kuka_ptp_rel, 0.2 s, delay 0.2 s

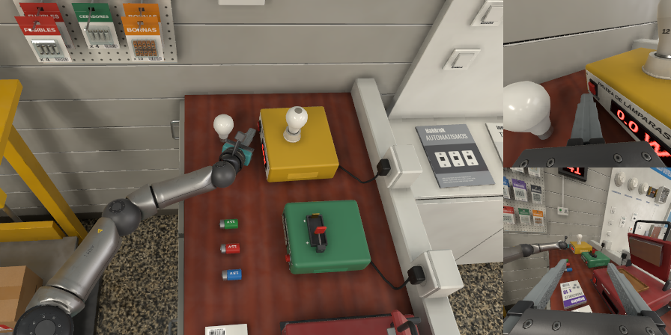R joints 50 44 -2 132 -83 65 5, 348 -56 1190, 41 91 -8, 91 -41 2, 80. L joints 64 69 -58 53 -164 48 70, 484 744 963, 43 84 -34, 89 -45 0, 0. Torso joints 143. Camera 354 8 1947, 10 53 -84, 99 -8 7

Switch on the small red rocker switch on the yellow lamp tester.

R: PTP_REL {A1 0.06, A2 -0.02, A3 -0.08, A4 0.01, A5 -0.06, A6 -0.01, A7 0.05}
L: PTP_REL {A1 0.99, A2 4.73, A3 1.79, A4 11.05, A5 6.52, A6 9.46, A7 -1.88}
L: GRIP(40.0)
